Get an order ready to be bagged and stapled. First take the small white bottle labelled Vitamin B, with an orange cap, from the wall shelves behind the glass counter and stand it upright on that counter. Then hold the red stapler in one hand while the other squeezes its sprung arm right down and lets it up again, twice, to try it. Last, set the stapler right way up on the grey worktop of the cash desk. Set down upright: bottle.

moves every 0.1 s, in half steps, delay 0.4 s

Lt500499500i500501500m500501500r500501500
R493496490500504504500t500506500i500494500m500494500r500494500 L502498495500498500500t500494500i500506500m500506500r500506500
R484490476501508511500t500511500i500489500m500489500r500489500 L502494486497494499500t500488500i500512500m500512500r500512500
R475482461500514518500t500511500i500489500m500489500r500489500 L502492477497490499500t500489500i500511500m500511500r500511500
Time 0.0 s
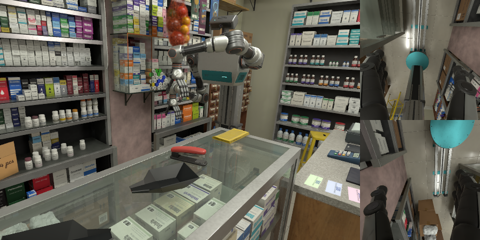C516 R486620710500600500574500433126t500425645i523574647m500574647r477574647e551587758 L494555596500600500426500567126t500576645i523426647m500426647r477426647e570480567

R465474450498518523500t500509499i500490499m500490499r500490499 L502490472496488497500t500490500i500511500m500511500r500511500
R461470446497522526500t500507499i500489499m500489499r500489499 L504486467496486497500t500493500i500511500m500511500r500511500
R460466444495524527500t500506500i500489500m500489500r500489500e488516443 L507484463496484497500t500494500i500511500m500511500r500511500
R465462446493524528500t500506500i500488500m500488500r500488500 L507482459495482498500t500494500i500511500m500511500r500511500
R470462450493524528500t500507500i500487500m500487500r500487500 L508482456494480496500t500493500i500511500m500511500r500511500
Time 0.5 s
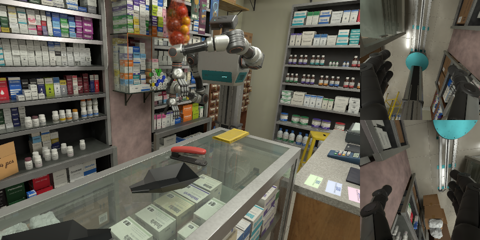C516 R482617704490599500568507427109t500435646i523562647m500562647r477562647e550589754 L495553592501600499422501563108t500564645i523438647m500438647r477438647e571479566

R471460454491524528500t500508500i500488500m500488500r500488500 L511480457494480496500t500492499i500511500m500511500r500511500
R470458457491524527500t500509500i500488500m500488500r500488500 L511480457495480498500t500491499i500511500m500511500r500511500
R473458458488524526500t500510499i500489500m500489500r500489500 L511480457495480498500t500490500i500512500m500512500r500512500
R477458460488524526500t500511500i500495500m500495500r500495500 L511480457495480498500t500490500i500505500m500505500r500505500
R480458463485524525500t500511500i500496500m500496500r500496500 L511478457495480498500t500490500i500505500m500505500r500505500
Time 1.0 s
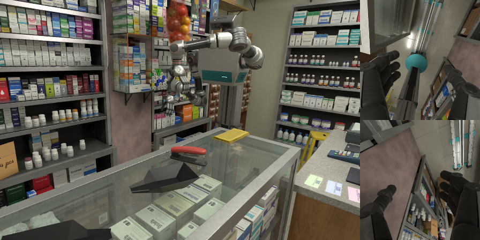C516 R471607689465594500546517413082t500444645i523544646m500544646r477544646e546593739 L497549581504600495413506549082t500555646i523455647m500455647r477455647e573477565

R482458467483522526500t500510500 L511478459495480498500t500490500
R484460470483522526500t500503500i500499500m500499500r500499500e498500481 L513478458495480498500t500493500i500501500m500501500r500501500
R486460471483522524500t500507499i500495499m500495499r500495499e494500483 L514478460495480498500t500493499i500505499m500505499r500505499
R487460473483522524500t500503500i500499500m500499500r500499500e494500483 L514476460495480498500t500498500i500501500m500501500r500501500
R488462475483522524500t500505500e489502490 L513476458495480498500t500497500i500502500m500502500r500502500
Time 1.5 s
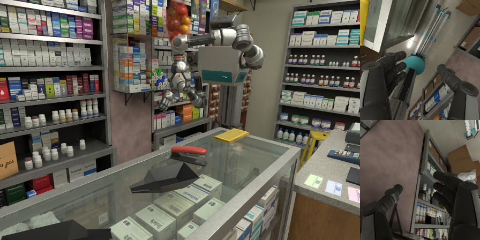C516 R464595678444583500520514403057t500458645i523533647m500533647r477533647e546594728 L500543569507599491405510531058t500542645i523466647m500466647r477466647e577474564

R489462477480522523500t500505499i500499500m500499500r500499500e490502489 L515478457495478498500t500489498i500505499m500505499r500505499
R490462478478520524500t500513497i500494499m500494499r500494499e489500492 L516478459495480498500t500497500i500499500m500499500r500499500
R490466480478520524500t500503500i500499500m500499500r500499500e487502495 L516476459496480500500i500498500m500498500r500498500
R492466484477520522500t500499501i500503501m500503501r500503501e490500494 L517474461496480500500
R493468486477518522500i500504501m500504501r500504501e485502496 L519474460496480500500
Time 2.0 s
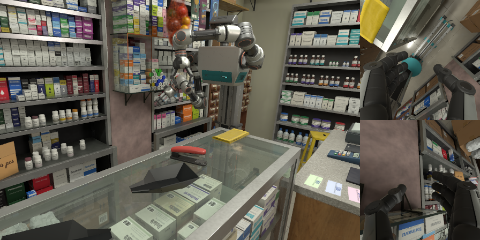C516 R460583670427568502497499400048t500464645i523531646m500531646r477531646e544594722 L504536558511599488401512511048t500535645i523469647m500469647r477469647e580471564

R493470486477518522500e484502499 L518476458496480500500
R494472487476518520500e491500495 L518476458496480500500
R495472489476518520500t500499500 L519476460494480501500
R496474491475518521500 L520476459494480501500
R496476491475518521500 L522474458496480500500
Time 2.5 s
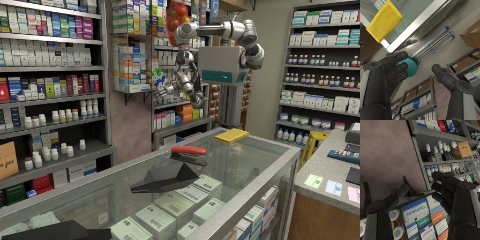C516 R458573665414551504481475405045t500468645i523531647m500531647r477531647e541594720 L509530546514598487401513491046t500532645i523469646m500469646r477469646e583468563

R495478494475516521500 L522474458496480502500
R493480495475516521500 L522474458495480503500
R494482496473516522500 L520476459494480501500
R495484498473514522500 L519478462495482503500
R491486500473514522500 L517478465495484503500
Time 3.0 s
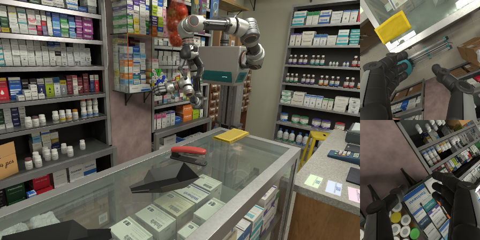C516 R456565663407536509473449418046t500467645i523531647m500531647r477531647e540594718 L515523535516598486405511472046t500532645i523469646m500469646r477469646e586466562

R492486502475514521500e480502501 L517480470496486502500
R492488502474514519500e479502501 L514486473496490502500
R490490503472514520500e483502502 L511488477496492502500
R489492505473512522500 L508492485498494501500
R487494506473512522500
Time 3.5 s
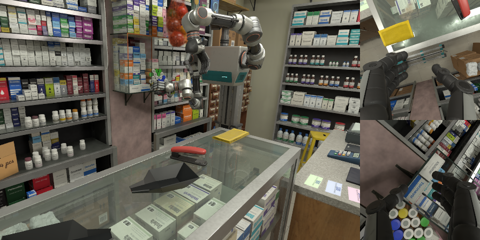C516 R454560662403519516475425439046t500467645i523531647m500531647r477531647e538594717 L520516524516597484411507455046t500532645i523469646m500469646r477469646e589464562

R488494508472512520500e491500495
R488494508474512519500e497500495
R490498507479510517500e494500496 L499500498
R492498506485506514500e489502501
R494498505491504509500
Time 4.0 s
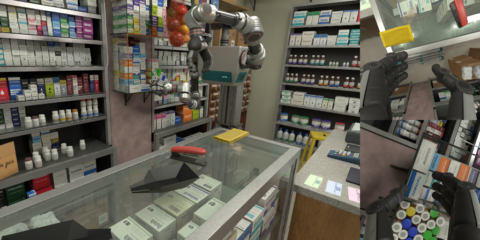C516 R451558664403505525486408464046t500467645i523531647m500531647r477531647e533595718 L522514520516597483413506450046t500532645i523469646m500469646r477469646e590464561

hold
hold
hold
R500502500
R500506500 L500506500
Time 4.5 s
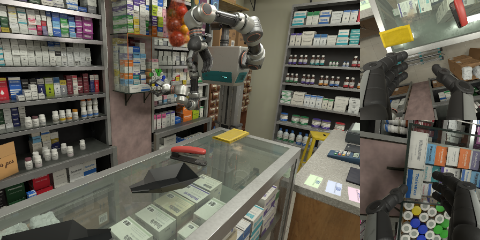C516 R449557665405498531495402479046t500467645i523531647m500531647r477531647e531595717 L522514520516597483413506450046t500532645i523469646m500469646r477469646e589464562

R500516500e500514500 L500516500e499510503
R500526500e499528498 L500526500e499522503
R499534498e499538498 L500534500e499534503
R499542498e500540500 L500542500e500540500
R500552500e502542504 L500552500e501546497
R500550500e502542504 L500550500e501544497
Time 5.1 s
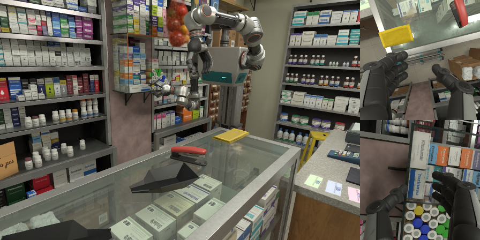C516 R449559665405498531495402480046t500467645i523531647m500531647r477531647e531596717 L522517520516597483413506450046t500532645i523469646m500469646r477469646e589465562

R500542500e500540500 L500542500e500542500
R500540500e500540500 L500538500e500540500
R500540500e500540500 L500540500e500540500
R500538500e500540500 L500538500e500540500
R500540500e500540500 L500540500e500540500
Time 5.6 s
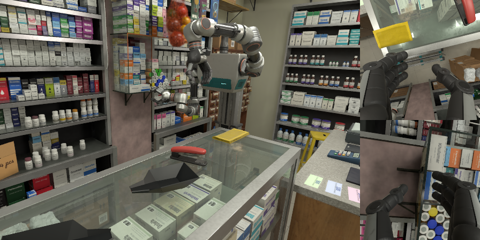C516 R449572665405498531495402479046t500467645i523531647m500531647r477531647e531607718 L522529520516597483413506450046t500532645i523469646m500469646r477469646e590476562

R500542500e500540500 L500542500e500540500
R500540500e500540500 L500540500e500540500
R500540500e500540500 L500540500e500540500
R500538500e501540497 L500538500e500540500
R500538500e501540497 L500538500e500540500
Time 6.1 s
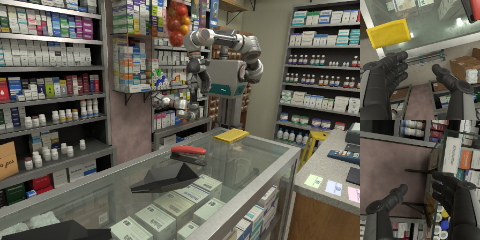C516 R449583665405498531495402479046t500467645i523531647m500531647r477531647e531618718 L522540520516597483413506450046t500532645i523469646m500469646r477469646e590487561

R500540500e500540500 L500540500e500540500
R500540500e500540500 L500540500e500540500
R500540500e500540500 L500540500e500540500
R500540500e500540500 L500540500e500540500
R500538500e499540498 L500538500e500540500
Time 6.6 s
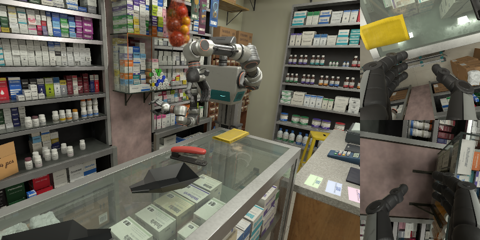C516 R449594665405498531495402480046t500467645i523531647m500531647r477531647e531629717 L522551520516597483413506450046t500532645i523469646m500469646r477469646e590499561

R500538500e499540498 L500538500e500540500
R500538500e499540498 L500538500e498538501
R500534500e498540496 L500534500e499536503
R500524500e499534494 L500524500e499530503
R500512500e500520496 L500512500e498518501
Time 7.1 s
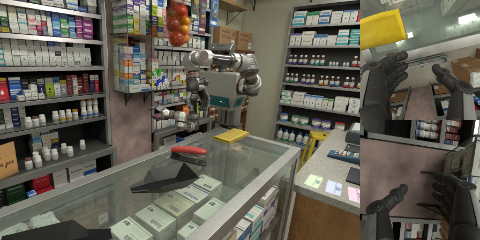C516 R449605665405498531495402479046t500467645i523531647m500531647r477531647e531640717 L522562520516597483413506450046t500532645i523469646m500469646r477469646e590510561

hold
hold
hold
hold
hold
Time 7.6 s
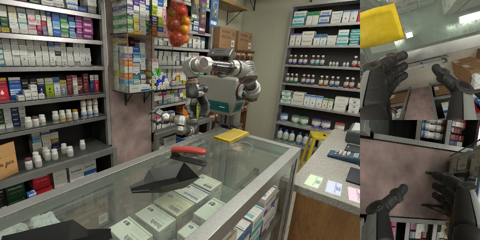C516 R449611665405498531495402479046t500467645i523531647m500531647r477531647e531650717 L522569520516597483413506450046t500532645i523469646m500469646r477469646e589518562

B505500502
B515500505
B527500508
B538500512
B547500515
B555499517
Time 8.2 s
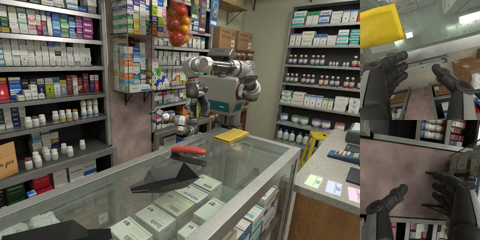C516 R449611665405498531495402480046t500467645i523531647m500531647r477531647e530650716 L522568520516597483414506450046t500532645i523469646m500469646r477469646e589518561

B560498519
B563498520
B564497520
B563495520
B560494519
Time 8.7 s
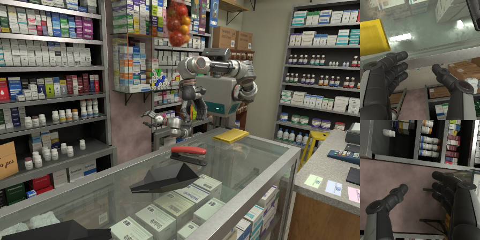C516 R436611642404498526496402479046t500467645i523531647m500531647r477531647e515650697 L516569500517597484416506446046t500532645i523469646m500469646r477469646e581518545

B555494518
B548495515
B539495513
B529496509
B518498506
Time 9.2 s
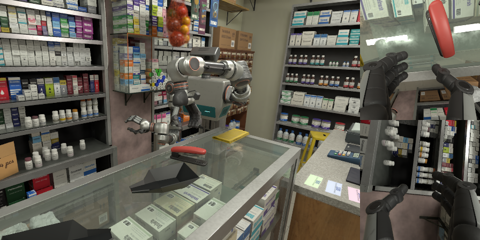C516 R416612605402498519498402479046t500467645i523531647m500531647r477531647e491650666 L507569470518597486420506440046t500532645i523469646m500469646r477469646e568518520

hold
hold
hold
hold
hold
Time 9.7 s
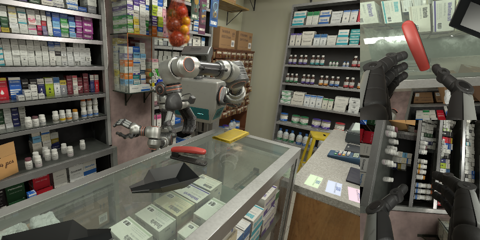C516 R405612584401498515499402479046t500467645i523531647m500531647r477531647e477650649 L501569453519597487423506436046t500532645i523469646m500469646r477469646e561518506

hold
hold
hold
R486496509493502503500 L504498500501498502500
R470496512483504506500 L505500497502494504500
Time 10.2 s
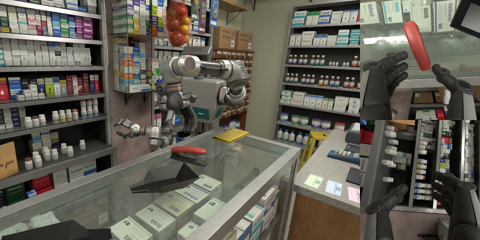C516 R405612585401498515499402479046t500467645i523531647m500531647r477531647e477650649 L502569454519597486423506436046t500532645i523469646m500469646r477469646e561518507

R455494517476508509500 L506500495502492504500
R444492522470510512500 L508498494502490504500
R440490527468510513500 L511496495503490505500
R440488527467510514500 L513496494503488505500
R440488527467510514500 L514496493503486505500
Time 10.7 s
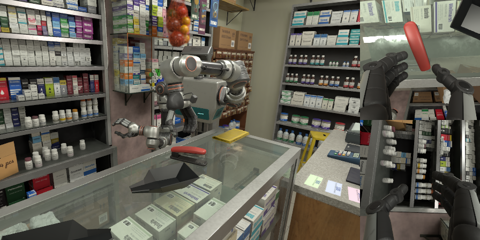C516 R402611586401497516501401485046t500467645i523531647m500531647r477531647e475650649 L503569454518598487424505435046t500532645i523469646m500469646r477469646e562518506

R440490527467510514500 L516498492503486507500
R440490527467510514500 L517498490503484507500
R441490526467510514500 L515496490503484507500
R441490526467510514500 L516496492503486507500
R441490526467510514500 L514496493503486507500
